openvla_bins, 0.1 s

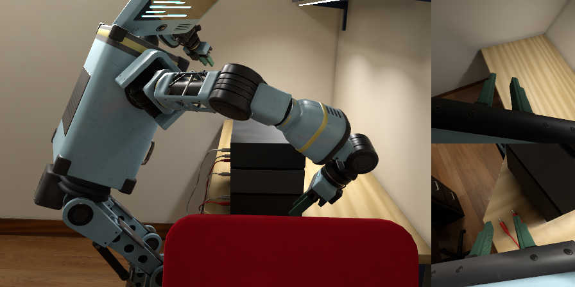R 202 162 970, -56 67 48, 38 -31 87, 37. L -32 -353 1703, 46 44 77, 79 19 -58, 26. Base. Camera 551, -1 -95 -32

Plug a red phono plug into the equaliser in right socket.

128 135 132 128 122 126 86 128 128 128 128 128 128 61 128 128 128
